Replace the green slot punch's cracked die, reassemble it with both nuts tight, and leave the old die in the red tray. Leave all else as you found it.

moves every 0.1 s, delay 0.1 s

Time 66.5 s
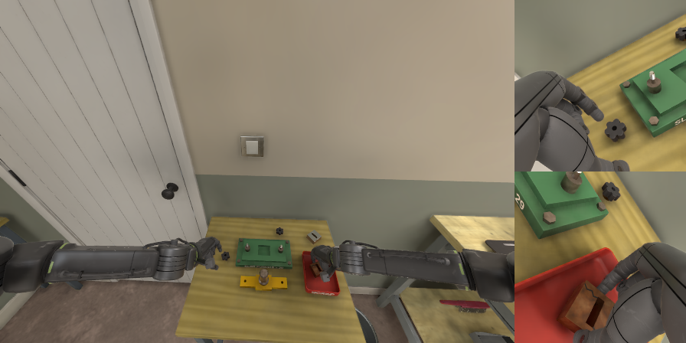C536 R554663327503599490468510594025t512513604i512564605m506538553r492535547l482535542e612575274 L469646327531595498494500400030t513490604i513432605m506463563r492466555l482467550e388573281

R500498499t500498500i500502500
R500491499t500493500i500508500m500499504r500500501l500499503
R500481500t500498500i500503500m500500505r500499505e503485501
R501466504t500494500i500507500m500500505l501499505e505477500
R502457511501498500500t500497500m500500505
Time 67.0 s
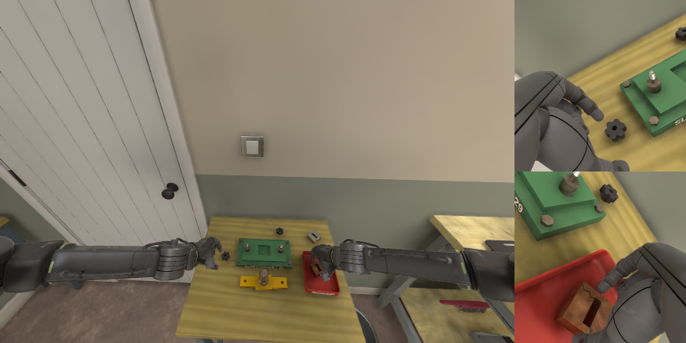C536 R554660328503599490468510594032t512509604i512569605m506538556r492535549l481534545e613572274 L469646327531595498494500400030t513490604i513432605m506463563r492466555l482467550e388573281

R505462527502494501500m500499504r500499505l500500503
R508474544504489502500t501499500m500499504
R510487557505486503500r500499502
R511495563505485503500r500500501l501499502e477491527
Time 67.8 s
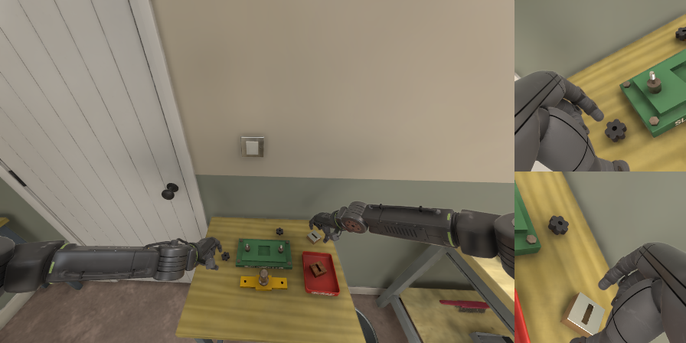C536 R559651356500600498447502585036t513506604i512573605m506537562r492533555l482533550e604566285 L469646327531595498494500400030t513490604i513432605m506463563r492466555l482467550e388573281

R502515506502498500500
hold
hold
hold
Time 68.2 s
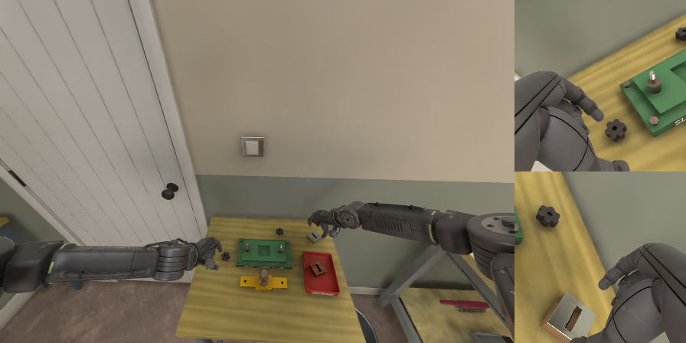C536 R560655359500600500445500584036t513506604i512573605m506537562r492533555l482533550e602569286 L469646327531595498494500400030t513490604i513432605m506463563r492466555l482467550e388573281

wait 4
R499500498
hold
hold
hold
R499505499t500502500i501498500
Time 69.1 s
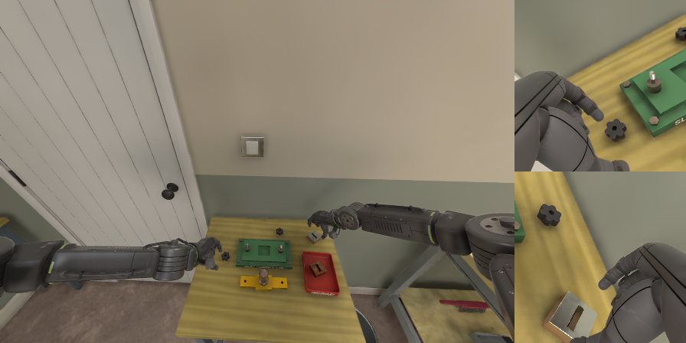C536 R560656359500600500445500584036t513506604i512573605m506537562r492533555l482533550e602569286 L469646327531595498494500400030t513490604i513432605m506463563r492466555l482467550e388573281

R499512500t500506500i501496500
R499518500500501500500t500501500i500499500
R500520500t500506500i500495500l500500499
R499518499t500502500i500498500l499500500
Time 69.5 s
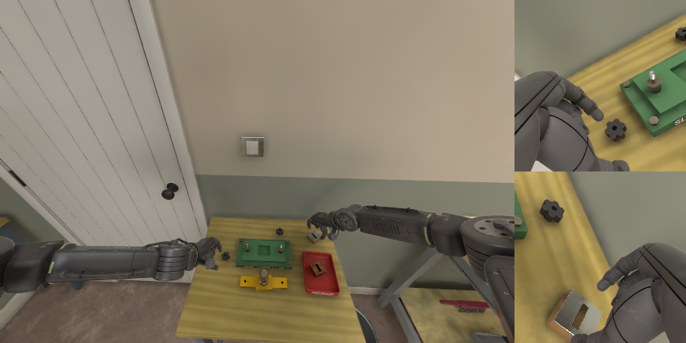C536 R560659360500600500445500584032t513509604i513570605m506537562r492533555l482533550e600573287 L469646327531595498494500400030t513490604i513432605m506463563r492466555l482467550e388573281

R500515499t500505500i500495500l499500500
R500510498t500504500i500495500l500500501
Rt500504500l501500500
Rt500504500i500495500
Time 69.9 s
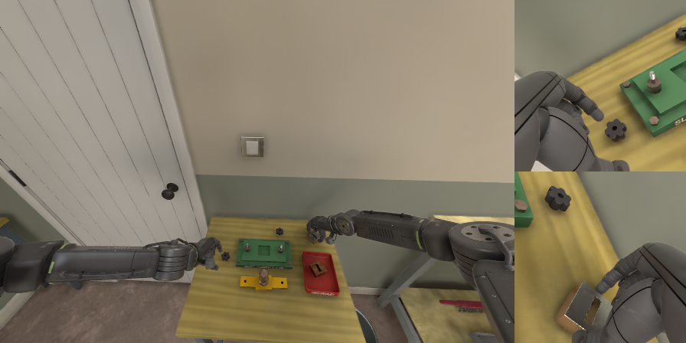C536 R560664360500600500446500584025t513513604i513565606m506537562r492533555l482533550e599576287 L469646327531595498494500400030t513490604i513432605m506463563r492466555l482467550e388573281

Rt500504500i500497500
Ri500495499
Rt500511498i501488497m500500498r500500498l500500498
Rt501518496i502482495m500500497
Ri502483496r500500497
Rt501519496i502482496m500500497l501500498
Rt501518496m500500497r500500498
Rr500500498l501500498
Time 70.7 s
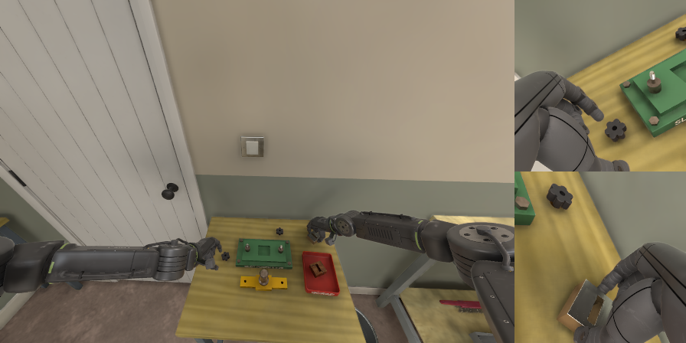C536 R560665360500600500446500584021t513516604i512562605m506537558r492533552l483533547e599576287 L469646327531595498494500400030t513490604i513432605m506463563r492466555l482467550e388573281

hold
R500496499m500500497r499500498l500500498
R500490499500501500500
R499480499500503500500r500500498l500500498
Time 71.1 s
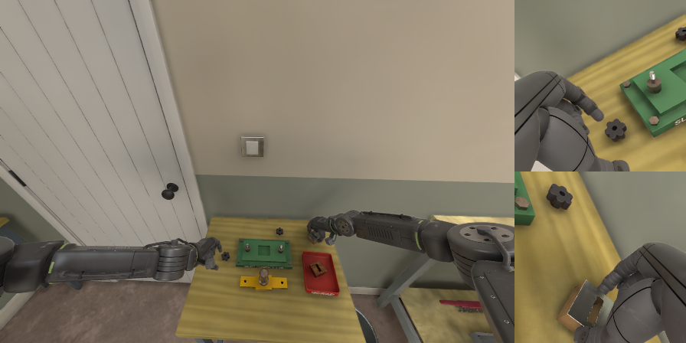C536 R560664359500600500446500584021t513516604i512562605m506537555r492533550l483533545e599575287 L469646327531595498494500400030t513490604i513432605m506463563r492466555l482467550e388573281

R499469499500506500500m500501498r500501498e509477497
R496456498500509500500e512474496
R491447495500512500500e515472492
R478448491500515500500e510477495
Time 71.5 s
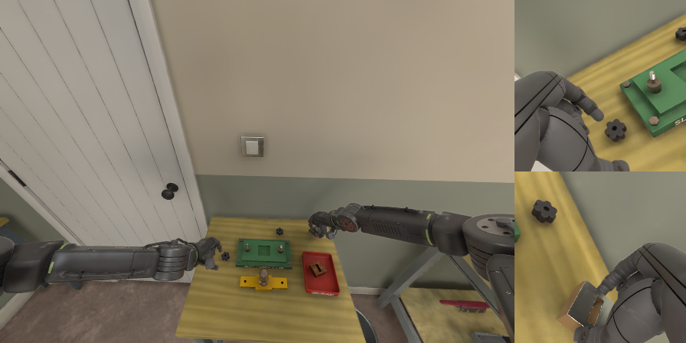C536 R559652359500600500453500588021t513516604i512562605m506538553r492534548l483533544e603567286 L469646327531595498494500400030t513490604i513432605m506463563r492466555l482467550e388573281

R462459486500516500500
R448474482501516500500
R438486480501515500500
R435493479501515501500
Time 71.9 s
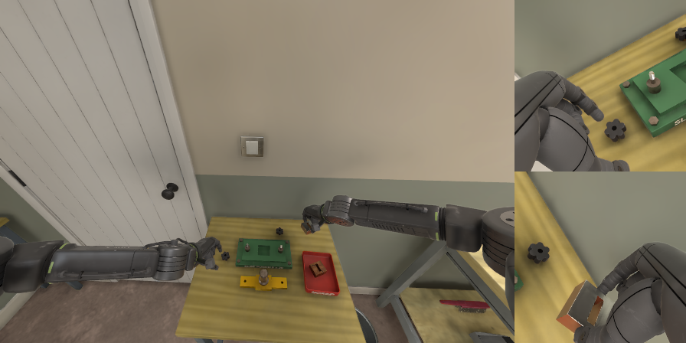C536 R545642355501600500469501595021t513516604i512562605m506538553r492534548l483533544e602566287 L469646327531595498494500400030t513490604i513432605m506463563r492466555l482467550e388573281

R433496478501515501500e466514523
R433498477501514501500e461514524
R434498477500514500500e454514525
R438502478500513500500e452514523
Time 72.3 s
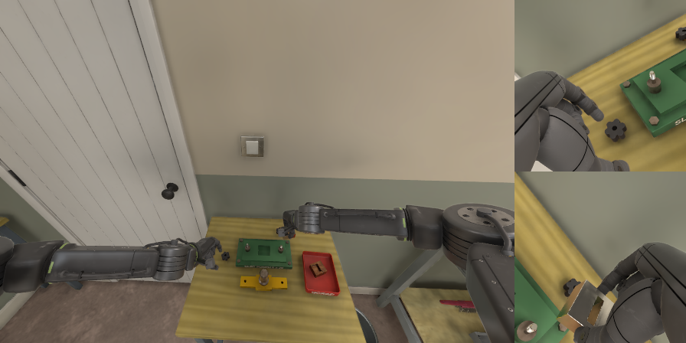C536 R523642348500600500485500599021t513516604i512562605m506538553r492534548l483533544e591570294 L469646327531595498494500400030t513490604i513432605m506463563r492466555l482467550e388573281

R445507481500513500500e451513520
R459517485500512500500e456515515
R475526490500511501500e466519508
R488530494500509501500
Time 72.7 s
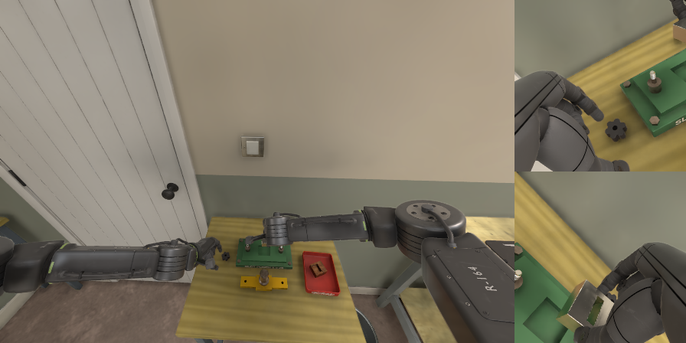C536 R509647343500600500499500600021t513516604i512562605m506538553r492534548l483533544e577575299 L469646327531595498494500400030t513490604i513432605m506463563r492466555l482467550e389573281

R496527497501507501500
R500519498501505500500
R501510499
hold
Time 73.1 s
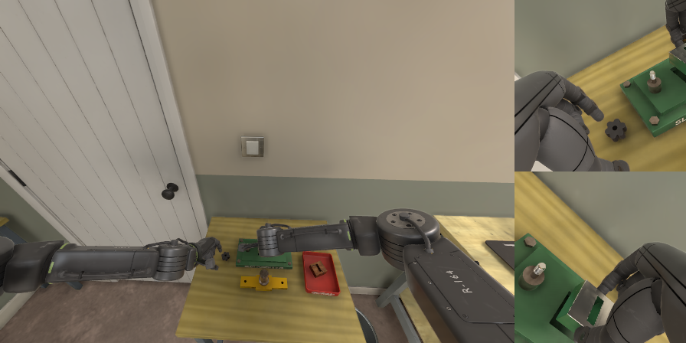C536 R507655343500600500505500600021t513516604i512562605m506538553r492534548l483533544e573581299 L469646327531595498494500400030t513490604i513432605m506463563r492466555l482467550e389573281

hold
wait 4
R502498499
hold
hold
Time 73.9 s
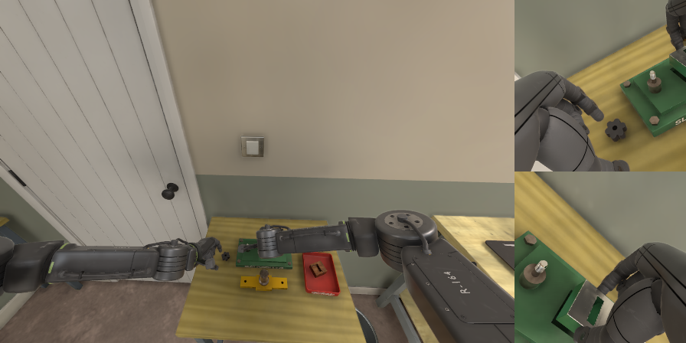C536 R507655343500600500506500600021t513516604i512562605m506538553r492534548l483533544e574581299 L469646327531595498494500400030t513490604i513432605m506463563r492466555l482467550e389573281

hold
hold
R501501499506500504500
R502503499512499508500
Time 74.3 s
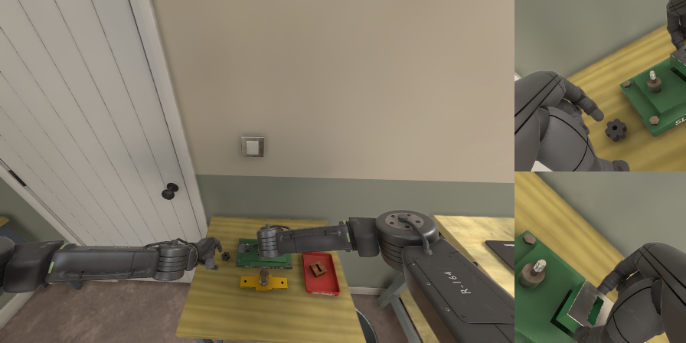C536 R507655343500600501506499600021t513516604i512562605m506538553r492534548l483533544e574581299 L469646327531595498494500400030t513490604i513432605m506463563r492466555l482467550e389573281

R503504497513499510500
R503504497511499509500
R502503497
R501503498
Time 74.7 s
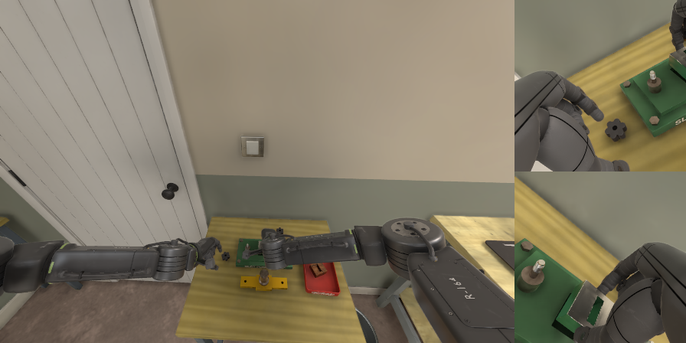C536 R508657343490599514505487599021t513516604i512562605m506538553r492534548l483533544e578585296 L469646327531595498494500400030t513490604i513432605m506463563r492466555l482467550e388573281

R501501497
R502500497
R502499497501500500500
R503499497e500498501
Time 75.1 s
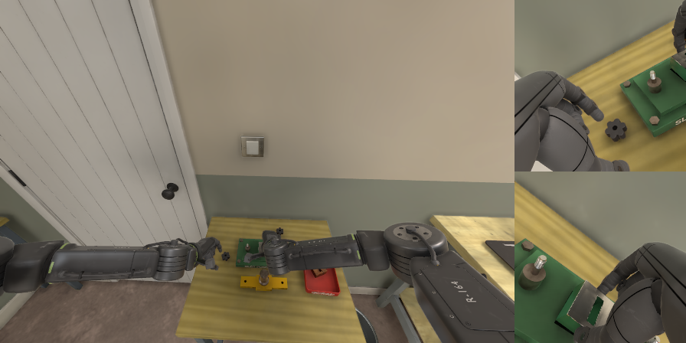C536 R508657343489598515505486599021t513516604i512562605m506538553r492534548l483533544e579586295 L469646327531595498494500400030t513490604i513432605m506463563r492466555l482467550e389573281

R502500498499500499500
R501500499498500498500
R500501499496500497500
R499501500495500495500
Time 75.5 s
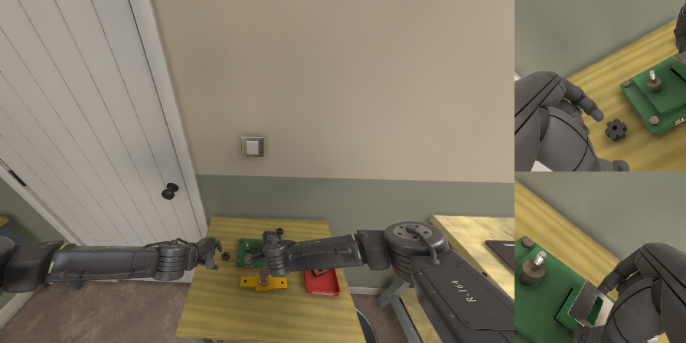C536 R508658343490599514505486599021t513516604i512562605m506538553r492534548l483533544e578585296 L469646327531595498494500400030t513490604i513432605m506463563r492466555l482467550e389573281

R499502500494500494500t500518496r500501499l500501500
R499502501493500494500
R499502501493500494500
R499502501494500495500
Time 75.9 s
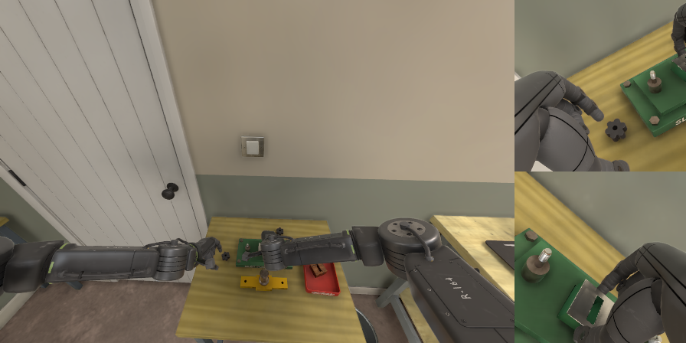C536 R508659343496600507505493600021t513516604i512562605m506538553r492535548l482534544e575584298 L469646327531595498494500400030t513490604i513432605m506463563r492466555l482467550e389573281

hold
Rr499501499l500501499
R500499500
hold
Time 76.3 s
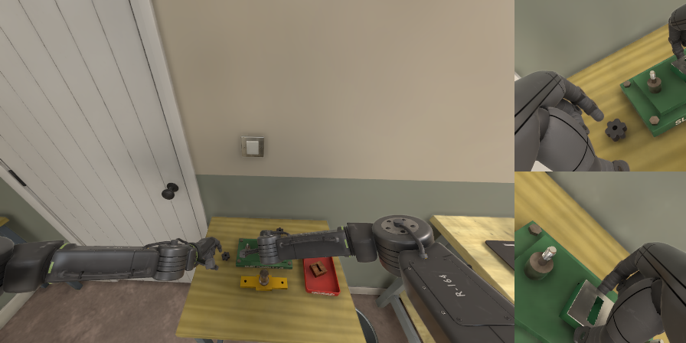C536 R508660343500600503504497600021t513516604i512562605m506538553r492535547l482534543e573584298 L469646327531595498494500400030t513490604i513432605m506463563r492466555l482467550e389573281

hold
hold
R501500499t500509498i502491498 Lt500501500
R501501499t501500500i501500500
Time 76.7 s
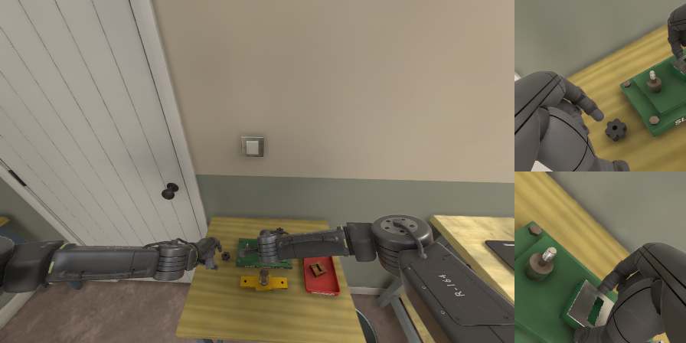C536 R508660343500600503504497600022t512516604i512562605m506538553r491536547l482535543e573584298 L469646327531595498494500400030t513490604i513432605m506463563r492466555l482467550e389573281

Rt500499500i500501500
Rt500498500i499501500
Rt500498500i499502500
R501499499t500497500i500502500
R501491499t500493500i500506500m500499503r500500502l500500502
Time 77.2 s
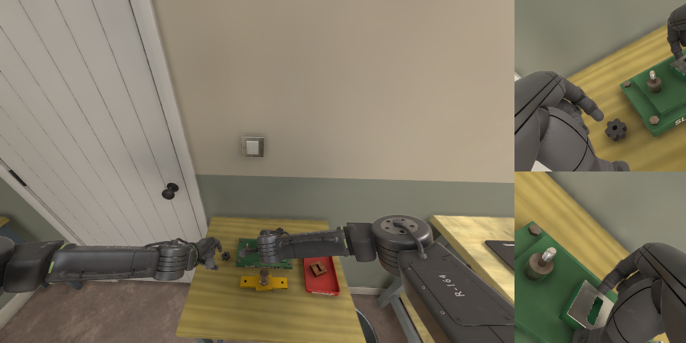C536 R508660344500600503504497600025t513514604i512565605m506538553r491536547l482535543e573584299 L469646327531595498494500400030t513490604i513432605m506463563r492466555l482467550e389573281

R501480498500500501500t500495500i501502500m500499505r500499503e505487503 L502500499
R503464495500500504500i500502500m500499506l500499502e515479502 L508503496
R507454489500500508500t500501500m500500505r500499505l501498504e528476498 L515507493
R518461472499500511500t500501500m500500504l500499503e543482489 L522512490
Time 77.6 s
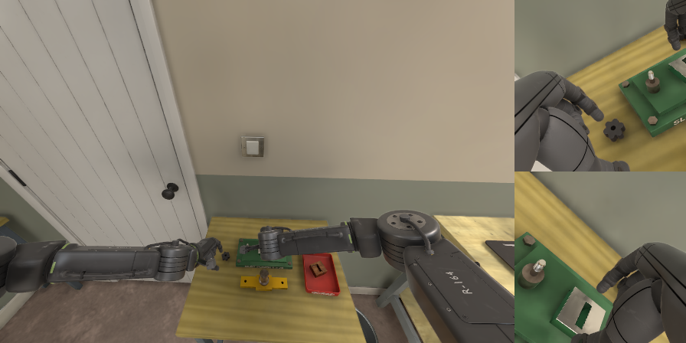C536 R508651342496600503505497600031t513509604i512568605m506537559r491534550l482534546e577579299 L471647326531595498494500400030t513490604i513432605m506463563r492466555l482467550e390574282

R528476455499500513500m500500503l500500503e554493478 L527515488
R535491442499500515500r500500502l500500502e560501468 L530516487
R537502438499500515500r500500502l501499502 L531516486
R531518447499500514500l501500501 L531516486
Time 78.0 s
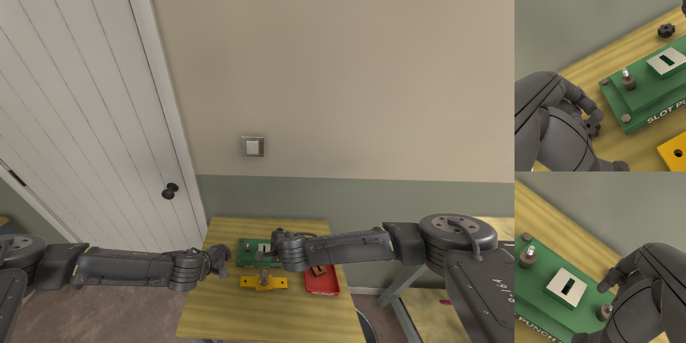C536 R517645327481598503505498600030t513510604i512568605m506537562r491534554l482533549e595578290 L479652323531595498494500400031t513490604i513432605m506463563r492466555l482467550e396580287

R523532460499500512500l501500501 L530516487
R514538476499500509500r500500501 L527516489
R507533488499500506500 L523514490
R503522495e501510494 L516509493
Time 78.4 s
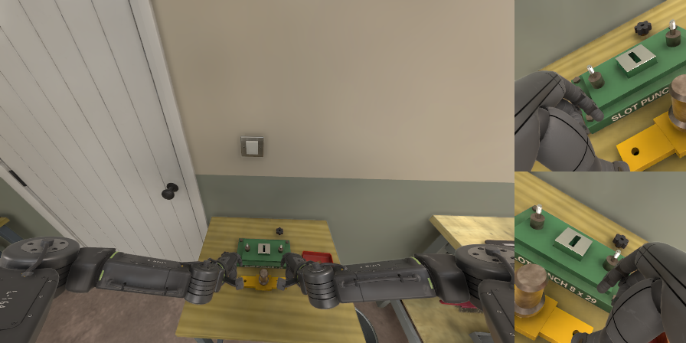C536 R522655317470595502505500600030t513510604i512568605m506537562r491534555l482533550e603585281 L488657319531595498494500400031t513490604i513432605m506463563r492466555l482467550e403587290

hold
hold
hold
hold
